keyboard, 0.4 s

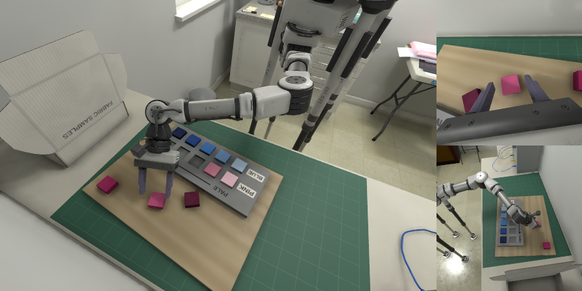R -151 524 262, -8 76 -64, -99 0 13, 64. Base. Camera 587, 4 76 64, 100 -6 0

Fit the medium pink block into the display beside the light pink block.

> d1 f17 s5
